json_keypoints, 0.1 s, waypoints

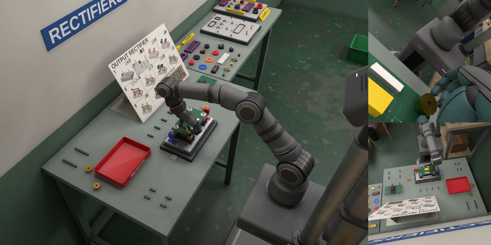R 475 6 102, 7 -1 -100, -100 7 -7, 20, tips 13 16 90, 14 62 91, 5 36 62. Base. Camera 65 777 1032, 35 -62 -71, -87 -49 0
{"arm": {"points": [466.8, 6.5, 222.1, 494.8, 4.2, 103.7, 454.7, 7.1, 101.0], "thumb": [13.0, 16.4, 90.4], "index": [13.7, 62.1, 91.3], "middle": [5.1, 36.5, 62.0]}, "base": [0.0, 0.0, 0.000]}

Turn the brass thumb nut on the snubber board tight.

{"arm": {"points": [466.8, 6.2, 222.5, 492.8, 3.9, 104.0, 456.7, 6.6, 101.5], "thumb": [14.0, 21.4, 90.4], "index": [13.7, 57.1, 91.3], "middle": [5.1, 36.5, 62.1]}, "base": [-0.2, 0.0, 0.000]}
